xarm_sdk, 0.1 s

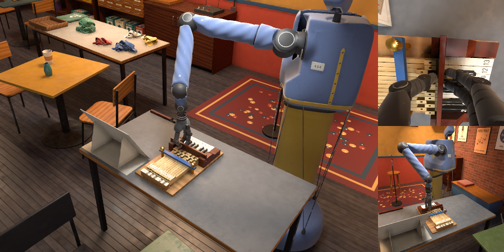R 354 -744 96, -1 3 -100, -91 42 2, 18, tips 0 -21 176, 15 20 178, -15 19 178. Base. Camera 1926 -308 1293, -81 -20 -55, -26 97 2
arm.set_servo_cartesian([353.8, -743.8, 96.0, 178.9, 1.3, -114.9])
arm.set_gripper_position(98)
arm.move_thumb(0.0, -20.7, 175.9)
arm.move_index(15.2, 19.5, 177.9)
arm.move_middle(-15.2, 19.3, 177.7)
base.move(0.0, 0.0, 0.0)

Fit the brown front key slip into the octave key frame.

arm.set_servo_cartesian([353.0, -743.7, 97.3, 179.0, 1.3, -114.9])
arm.set_gripper_position(138)
arm.move_thumb(0.0, -25.7, 175.9)
arm.move_index(15.2, 24.5, 177.9)
arm.move_middle(-15.2, 24.3, 177.7)
base.move(0.1, 0.0, 0.0)
